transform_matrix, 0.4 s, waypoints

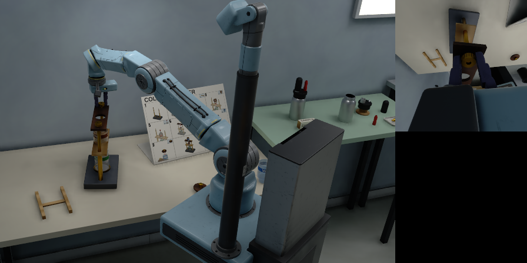R 760 -23 295, 0 -1 -100, -42 -91 1, 25. Base. Camera -628 1089 1159, 54 -69 -49, -76 -64 6
matrix: 0.905 -0.425 0.003 0.760 -0.425 -0.905 -0.012 -0.023 0.008 0.009 -1.000 0.295; gripper: 0.025
base: 0.000 0.000 0.000

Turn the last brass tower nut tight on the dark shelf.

matrix: 0.234 -0.972 0.003 0.765 -0.972 -0.234 -0.011 -0.028 0.011 0.000 -1.000 0.296; gripper: 0.000
